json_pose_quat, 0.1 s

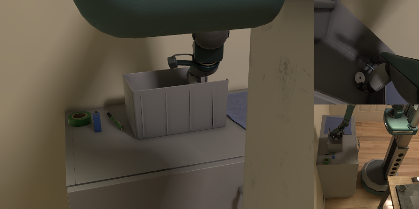R 614 -92 37, -4 0 -100, 98 -17 -4, 42, tips 15 17 124, 21 75 125, 4 74 125. Camera -214 204 382, 91 -21 -36, -24 -97 -5
{"arm": {"position": [0.614, -0.092, 0.037], "rotation": [0.012, -0.766, -0.643, 0.017], "gripper": 0.042, "thumb": [0.015, 0.017, 0.124], "index": [0.021, 0.075, 0.125], "middle": [0.004, 0.074, 0.125]}}

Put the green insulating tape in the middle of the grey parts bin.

{"arm": {"position": [0.613, -0.091, 0.086], "rotation": [0.013, -0.765, -0.643, 0.018], "gripper": 0.045, "thumb": [0.015, 0.016, 0.124], "index": [0.021, 0.078, 0.125], "middle": [0.004, 0.077, 0.126]}}
